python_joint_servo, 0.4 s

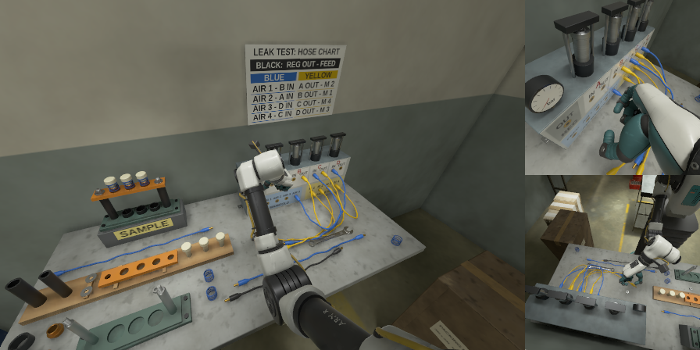R joints 42 -2 89 -28 -97 73, 608 -287 1051, 39 18 -90, 27 -96 -7, 18, tips 17 23 107, 17 70 108, 6 44 74, -10 40 66, -21 39 59. Torso joints 379. Base. Head -22 33. Camera 85 -36 1500, 76 -31 -56, -38 -93 1
arm.servo_j([0.727, -0.040, 1.556, -0.496, -1.691, 1.275])
arm.gripper.move(0.018)
arm.move_thumb(0.017, 0.023, 0.107)
arm.move_index(0.017, 0.070, 0.108)
arm.move_middle(0.006, 0.044, 0.074)
arm.move_ring(-0.010, 0.040, 0.066)
arm.move_little(-0.021, 0.039, 0.059)
torso.move(0.379)
base.move(0.000, 0.000, 0.000)
head.move(-0.385, 0.578)

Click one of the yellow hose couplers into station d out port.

arm.servo_j([0.546, 0.044, 1.776, -0.238, -1.660, 0.952])
arm.move_middle(0.006, 0.044, 0.073)
